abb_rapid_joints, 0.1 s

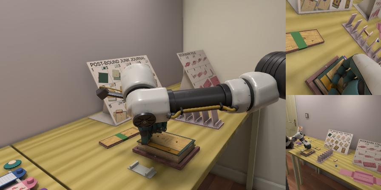R joints 32 0 57 -34 -101 110, 489 -334 814, 1 1 -100, -39 -92 -1, 2, tips 17 35 107, 19 58 109, 6 45 63, -10 43 56, -22 42 51. Torso joints 393. Base. Camera 541 181 1092, -8 -97 -25, -99 10 -5
MoveAbsJ [31.9,0.0,56.9,-34.1,-101.3,110.4], vmax, fine, tool0;
g_MoveTo 2.2;
Set_thumb [16.8,34.5,106.6];
Set_index [18.7,58.3,108.9];
Set_middle [6.2,45.2,62.9];
Set_ring [-9.9,43.1,55.8];
Set_little [-21.8,41.9,50.6];
Set_torso [393.1];
Set_base [0.0,0.0,0.0];

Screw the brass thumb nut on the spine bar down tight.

MoveAbsJ [42.7,1.4,39.2,-25.0,-107.7,133.8], vmax, fine, tool0;
g_MoveTo 0.0;
Set_thumb [21.7,58.7,89.6];
Set_index [23.3,34.5,90.4];
Set_middle [6.3,44.4,62.7];
Set_ring [-10.2,42.4,56.1];
Set_little [-21.1,41.1,51.4];
